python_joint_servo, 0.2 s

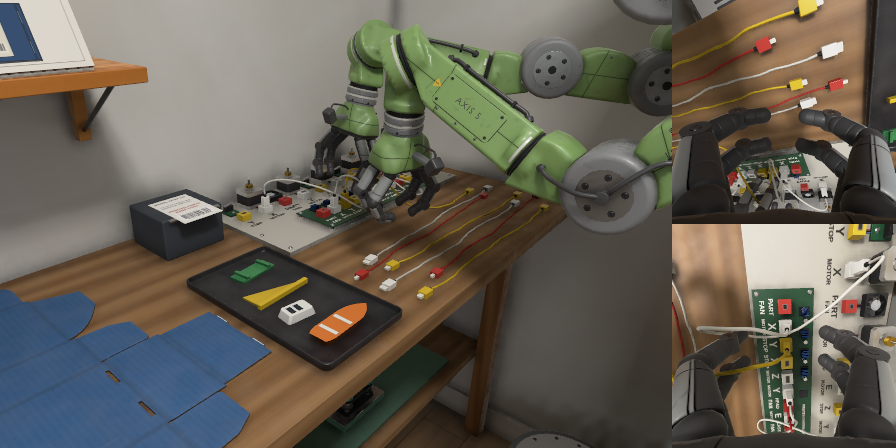R joints -27 22 61 17 42 -110 64, 590 94 86, 10 18 -98, 99 -2 10, 78, tips 19 -47 147, 18 47 147, -18 50 145, -18 -50 145. L joints 2 -45 82 82 68 -148 -49, 405 179 88, 11 -12 -99, 34 94 -7, 27, tips 18 22 130, 18 -21 131, -18 -21 131, -18 21 131. Torso joints 646. Base. Camera -28 831 416, 60 -69 -41, -75 -66 1
right.servo_j([-0.473, 0.386, 1.067, 0.305, 0.731, -1.923, 1.115])
right.gripper.move(0.078)
right.move_thumb(0.019, -0.047, 0.147)
right.move_index(0.018, 0.047, 0.147)
right.move_middle(-0.018, 0.050, 0.145)
right.move_ring(-0.018, -0.050, 0.145)
left.servo_j([0.036, -0.785, 1.431, 1.430, 1.181, -2.580, -0.848])
left.gripper.move(0.027)
left.move_thumb(0.018, 0.022, 0.130)
left.move_index(0.018, -0.021, 0.131)
left.move_middle(-0.018, -0.021, 0.131)
left.move_ring(-0.018, 0.021, 0.131)
torso.move(0.646)
base.move(0.000, 0.000, 0.000)

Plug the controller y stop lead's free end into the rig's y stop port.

right.servo_j([-0.479, 0.382, 1.190, 0.255, 0.754, -2.076, 1.197])
right.move_middle(-0.018, 0.047, 0.147)
right.move_ring(-0.018, -0.047, 0.146)
left.servo_j([0.036, -0.785, 1.430, 1.431, 1.180, -2.579, -0.848])
